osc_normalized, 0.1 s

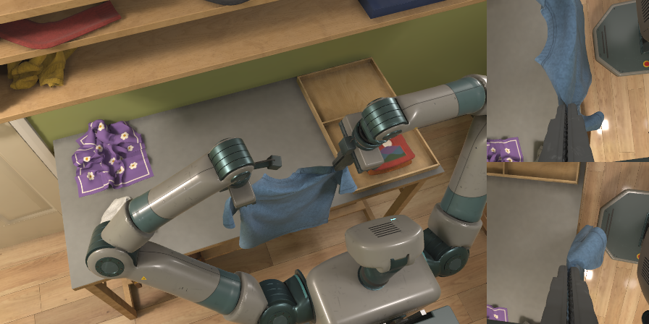R 327 -20 1233, 18 10 -98, -98 2 -18, 4. L 328 246 1233, 17 -10 -98, -98 -2 -17, 2. Base. Camera -106 368 2191, 47 -14 -87, -30 -95 -1

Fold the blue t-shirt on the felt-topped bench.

[0.000, 0.000, 0.000, 0.000, 0.000, 0.000, 0.97, 0.000, 0.000, 0.000, 0.000, 0.000, 0.000, 0.98, 0.000, 0.000, 0.000]
